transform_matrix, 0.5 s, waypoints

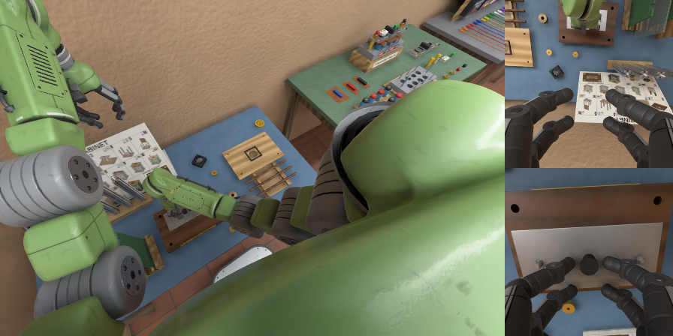R 458 68 853, 0 2 -100, 7 100 2, 30, tips 18 -23 147, 18 23 146, -18 22 146, -18 -22 146. L 627 82 1261, 0 0 -100, 0 100 0, 36, tips 18 26 146, 18 -26 146, -18 -26 146, -18 26 146. Base. Camera 89 -36 1669, 39 -27 -88, -56 -83 0
right matrix: -0.998 0.066 0.003 0.458 0.066 0.998 0.017 0.068 -0.002 0.018 -1.000 0.853; gripper: 0.030; thumb: 0.018 -0.023 0.147; index: 0.018 0.023 0.146; middle: -0.018 0.022 0.146; ring: -0.018 -0.022 0.146
left matrix: -1.000 0.005 0.003 0.627 0.005 1.000 0.003 0.082 -0.003 0.003 -1.000 1.261; gripper: 0.036; thumb: 0.018 0.026 0.146; index: 0.018 -0.026 0.146; middle: -0.018 -0.026 0.146; ring: -0.018 0.026 0.146
base: 0.000 0.000 0.000

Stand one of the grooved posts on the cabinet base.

right matrix: -0.998 0.066 0.003 0.459 0.066 0.998 0.017 0.066 -0.002 0.018 -1.000 0.886; thumb: 0.018 -0.022 0.147; index: 0.018 0.024 0.146; ring: -0.018 -0.023 0.146
left matrix: -0.970 0.244 0.003 0.629 0.244 0.970 0.002 0.100 -0.002 0.003 -1.000 1.228
